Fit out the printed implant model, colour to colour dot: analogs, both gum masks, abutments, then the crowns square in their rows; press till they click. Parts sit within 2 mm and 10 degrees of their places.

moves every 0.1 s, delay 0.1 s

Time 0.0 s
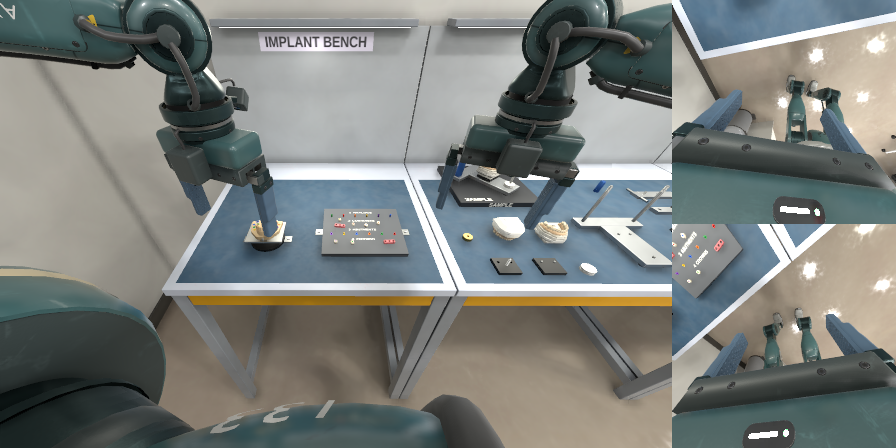C541 R553561324500600500592500462110e602518267 L463560321500600500593500462110e395497289 E523541

hold
E490500
E466499
E437498
E419497
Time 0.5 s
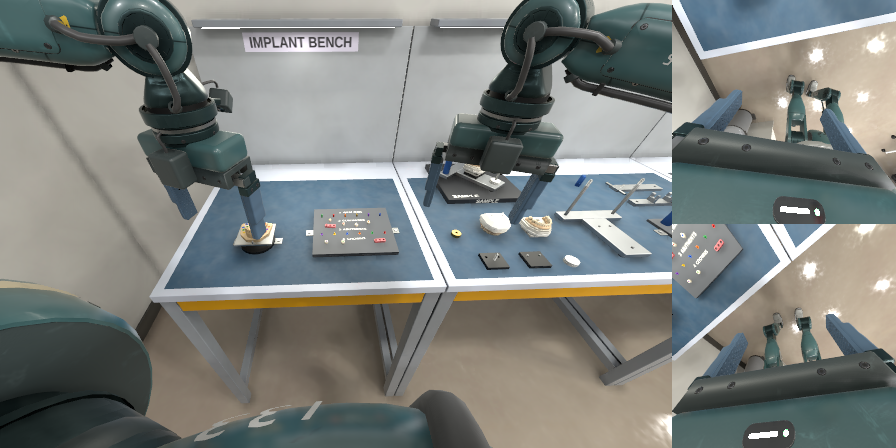C541 R537561331500600500597500477110e594518283 L449561314500600500597500477110e387497271 E514540

E422498
E446498
hold
hold
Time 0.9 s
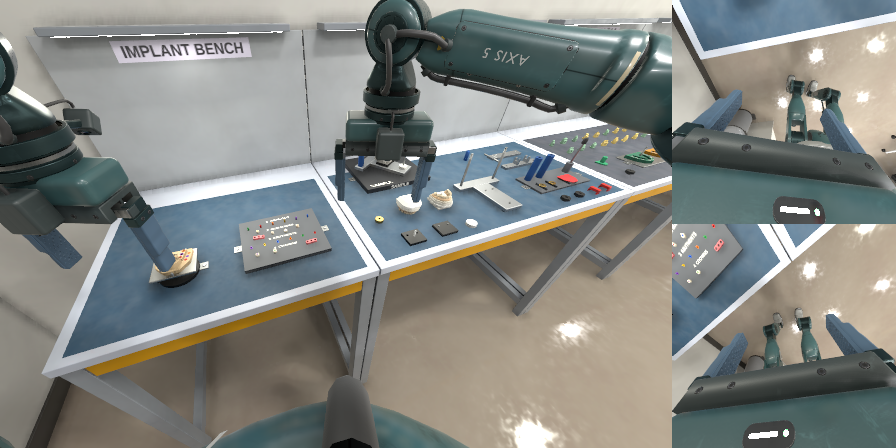C540 R513561337500600500600500500110e579518303 L430561300500600500600500500110e380497244 E500540

hold
hold
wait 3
B504503504
B511509512
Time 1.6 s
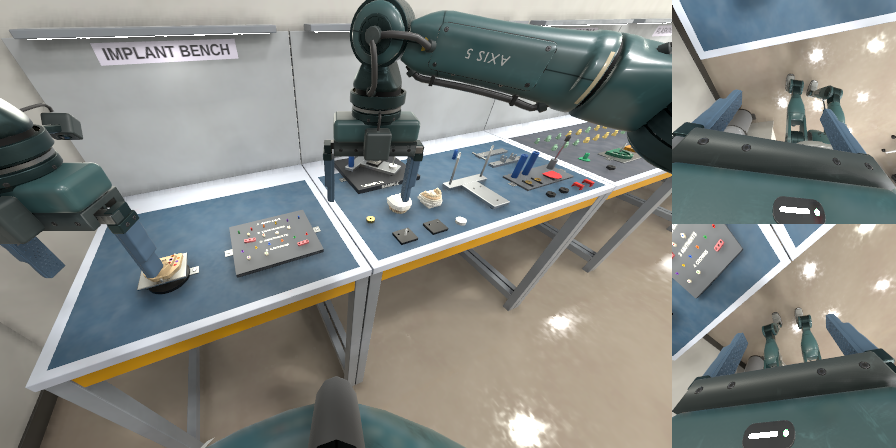C540 R512561337499600500600501500110e578518304 L430561299500600500600500501110e379497244 E500540

B519515522
B527522531
B534528539
B538532544
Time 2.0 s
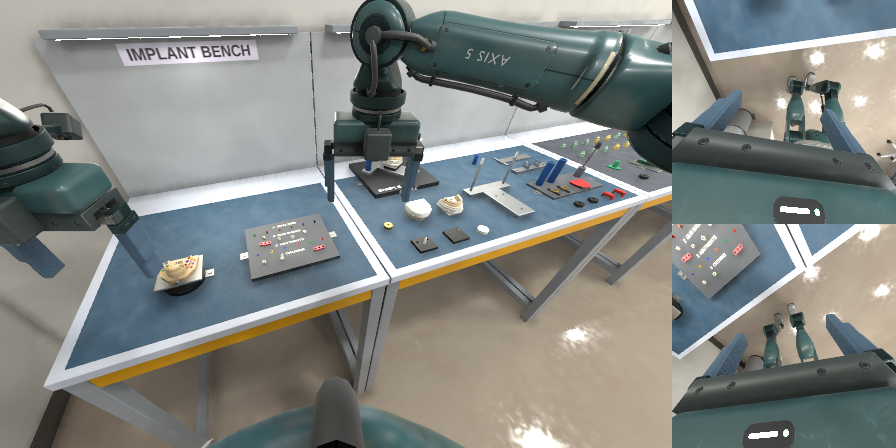C540 R512561337499600500600501501110e578518304 L430561299499600500600501501110e379497244 E500540

B541534548
B543535550
B543536551
B542535549
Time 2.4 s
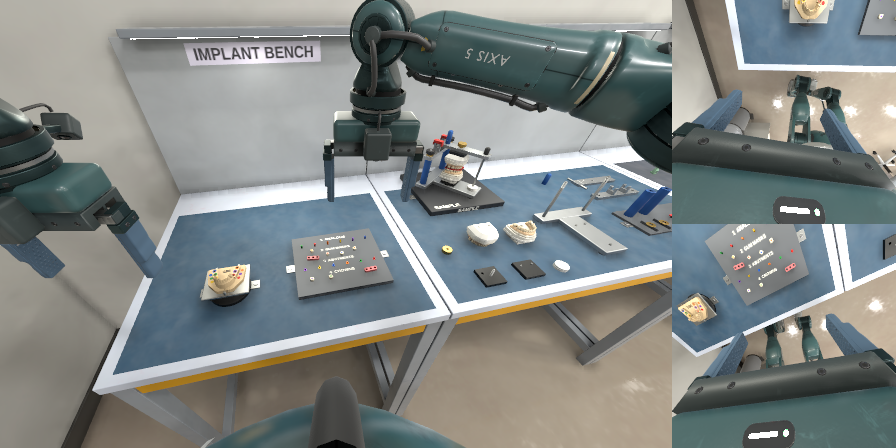C540 R512561337499600500600501501110e575518308 L430561299500600500600500501110e377497244 E500540

B538532544
B534529540
B528523533
B521517524
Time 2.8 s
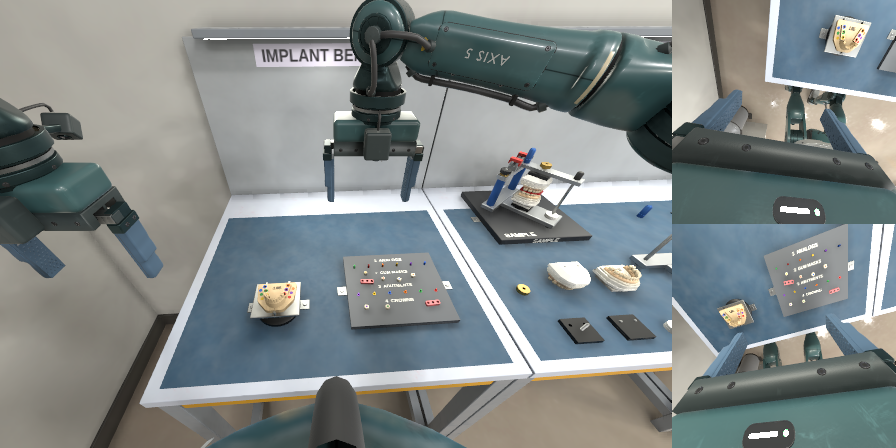C540 R512561337500600500600500500110e579518303 L430561299500600500600500501110e380497243 E500540

B513510515
B505504506
hold
hold
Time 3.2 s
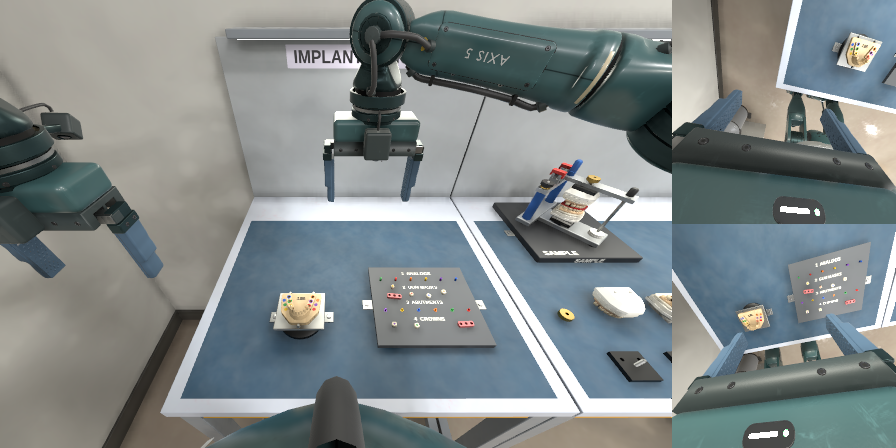C540 R512561337500600500600500500110e579518303 L430561299500600500600500501110e380497243 E500540

hold
hold
hold
R500503500e500503500 L500503500e500503500
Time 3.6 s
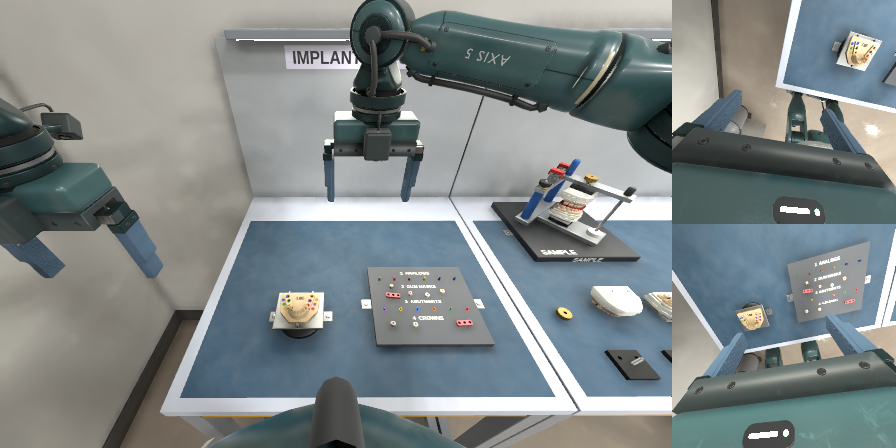C540 R512561337500600500600500500110e579518304 L430561299500600500600500501110e380497244 E500540

R500509500e500509500 L500509500e500509500
R500516500e500516500 L500516500e500516500
R500521500e500520500 L500521500e500520500
R500525500e501523500 L500525500e499522501
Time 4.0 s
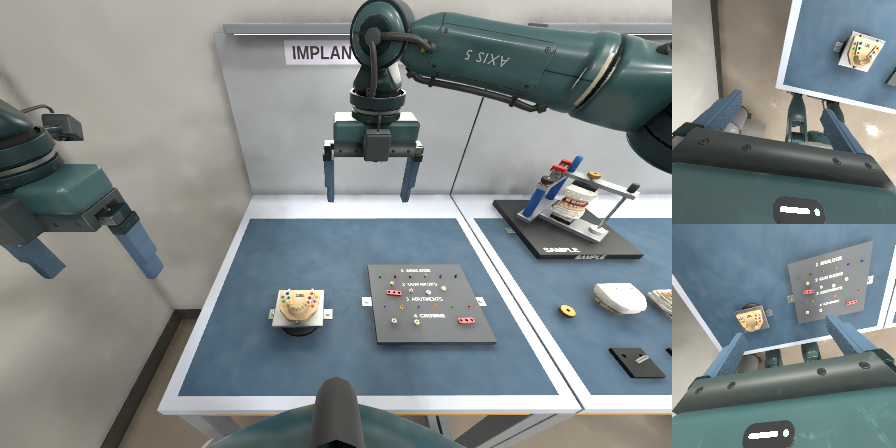C540 R512561337500600500600500501110e579518304 L430561299500600500600500501110e380497244 E500540

R500525500e501523501 L500524500e499522501
R500522500e500521500 L500521500e500521500
R500521500e500521500 L500522500e500521500
R500519500e500520500 L500520500e500520500
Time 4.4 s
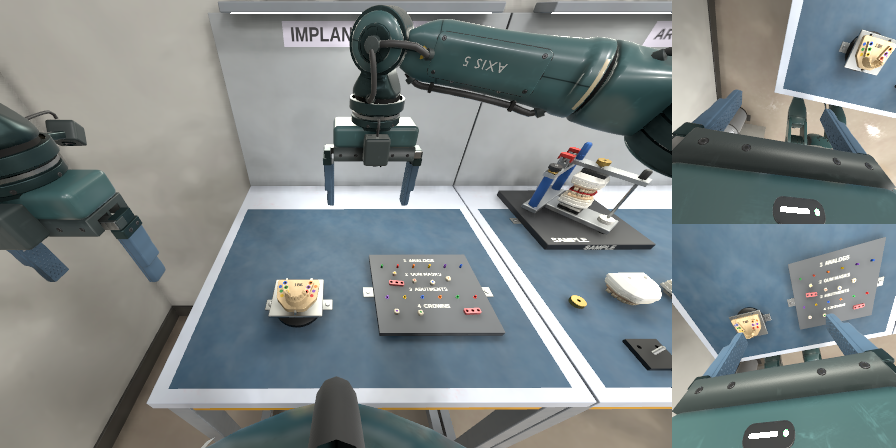C540 R512563337499600500600501500110e579520304 L430562299500600500600500501110e380499244 E500540

R500519500e500520500 L500519500e500520500
R500520500e500520500 L500519500e500520500
R500520500e500520500 L500520500e500520500
R500520500e500520500 L500520500e500520500
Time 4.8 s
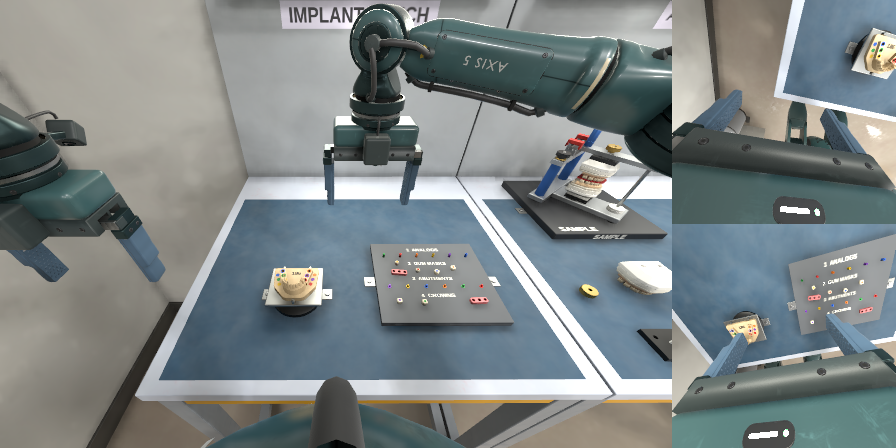C540 R512563337499600500600501500110e579520304 L430562299500600500600500501110e380499244 E500540

R500519500e500519500 L500519500e500520500
R500520500e500520500 L500520500e500520500
R500520500e500520500 L500520500e500520500
R500520500e500520500 L500519500e500520500
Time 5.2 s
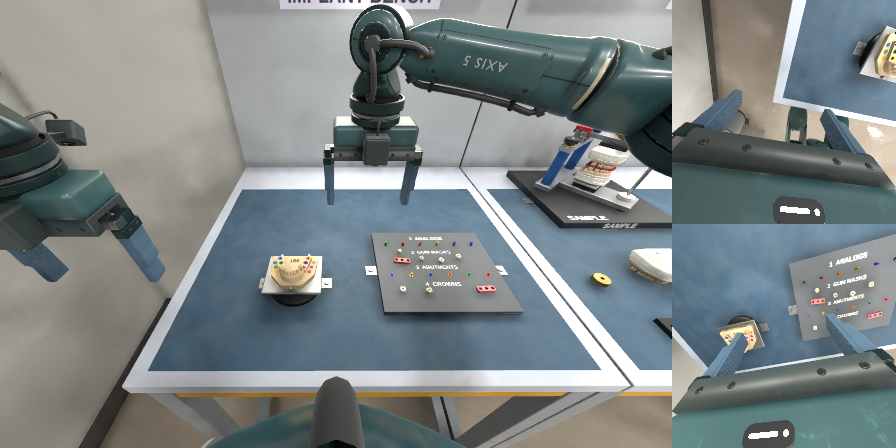C540 R512563337500600500600500500110e579519304 L430563299500600500600500501110e379498244 E500540

R500516500e500518499 L500516500e501519499
R500510500e499514499 L500511500e501515498
R500504500 Le501508499
hold
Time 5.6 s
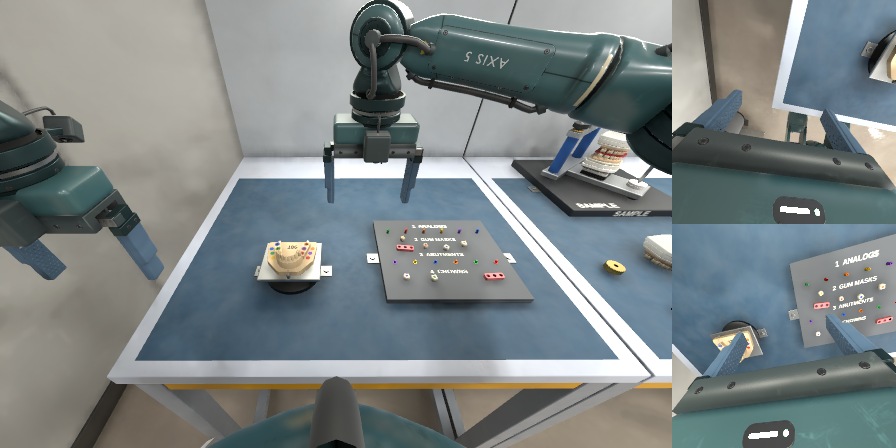C540 R512561337500600500600500500110e579518304 L430560299500600500600500501110e380497244 E500540

hold
hold
L500501500
R501501500500500500460
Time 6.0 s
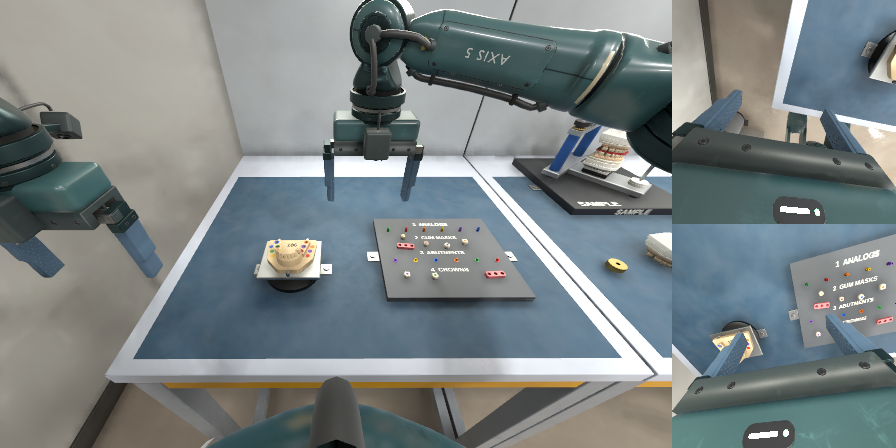C540 R512561337500600500600500501110e579518304 L430561299500600500600500501110e380497244 E500540

R505502501500500500460
R510503502500499500460
R517504504500499500460
R523506505500498500460
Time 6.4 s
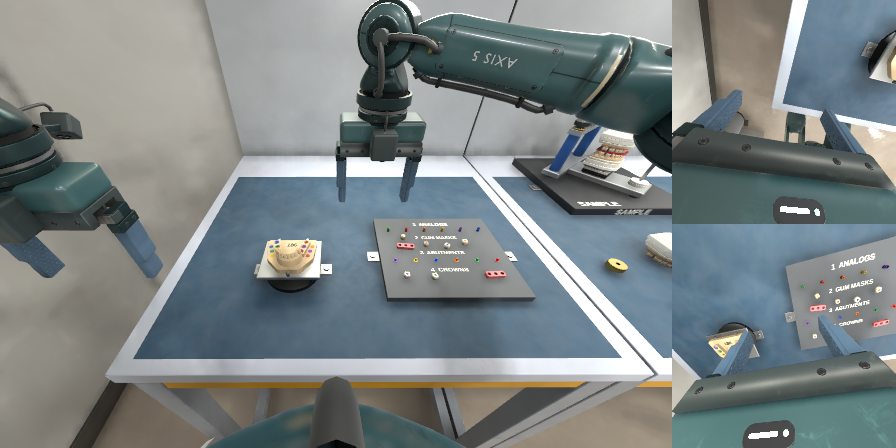C540 R516562338500600500600500501082e582519303 L430561299500600500600500501110e380497244 E500540

R533508507500497500460
R542510509500497500460
R546512510500497499460
R546512510500497499460
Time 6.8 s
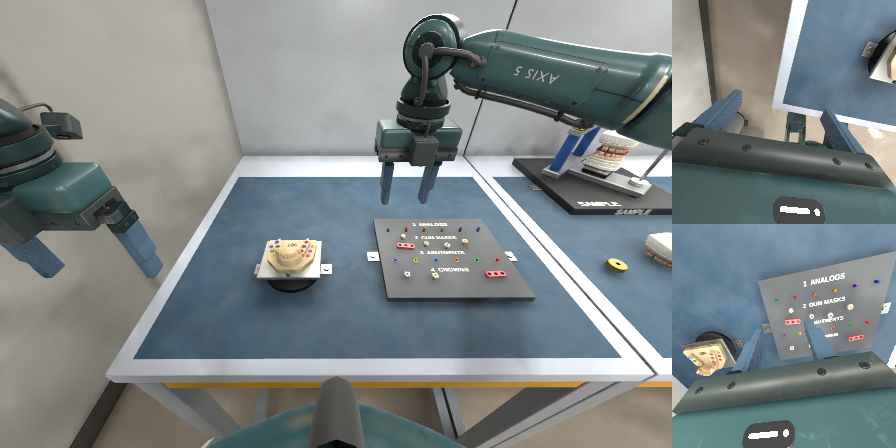C540 R535567342500600500600500506042e594523299 L430561299500600500600500501110e380497244 E500540

R545512510499496500467
R543512509499496500500e523506486
R532512507500497499500
R521511505501498499500
